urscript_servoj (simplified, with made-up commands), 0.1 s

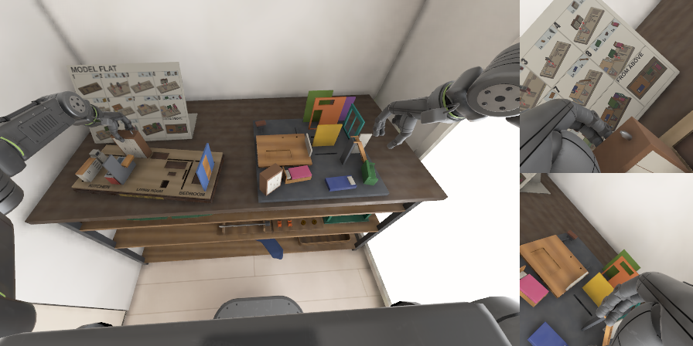R joints 134 85 -118 128 82 -69 35, 442 -310 293, 0 0 -100, 98 17 0, 29, tips 13 19 105, 20 60 105, 6 60 105, -8 34 56, -18 33 50. L joints 84 47 -97 44 104 -43 -16, 681 445 132, 1 2 -100, -99 12 -1, 35, tips 12 -15 104, 20 -62 106, 5 -63 105, -9 -36 47, -18 -35 43. Torso joints 705. Base. Camera 128 -4 588, 61 -3 -79, -6 -100 0
right: servoj([2.3377, 1.4757, -2.0577, 2.2268, 1.4339, -1.2101, 0.6129])
right: rq_move(163)
right: set_thumb([0.013, 0.019, 0.105])
right: set_index([0.020, 0.060, 0.105])
right: set_middle([0.006, 0.060, 0.105])
right: set_ring([-0.008, 0.034, 0.056])
right: set_little([-0.018, 0.033, 0.050])
left: servoj([1.4719, 0.8271, -1.6902, 0.7605, 1.8120, -0.7426, -0.2769])
left: rq_move(144)
left: set_thumb([0.012, -0.015, 0.104])
left: set_index([0.020, -0.062, 0.106])
left: set_middle([0.005, -0.063, 0.105])
left: set_ring([-0.009, -0.036, 0.047])
left: set_little([-0.018, -0.035, 0.043])
set_torso([0.705])
set_base([0.000, 0.000, 0.0000])

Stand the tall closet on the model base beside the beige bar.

right: set_little([-0.017, 0.033, 0.050])
left: servoj([1.4720, 0.8278, -1.6904, 0.7616, 1.8115, -0.7420, -0.2763])
left: rq_move(118)
left: set_thumb([0.012, -0.010, 0.104])
left: set_index([0.020, -0.068, 0.105])
left: set_middle([0.005, -0.068, 0.105])
left: set_ring([-0.009, -0.035, 0.048])
left: set_little([-0.018, -0.035, 0.044])
set_base([0.000, 0.000, 0.0002])
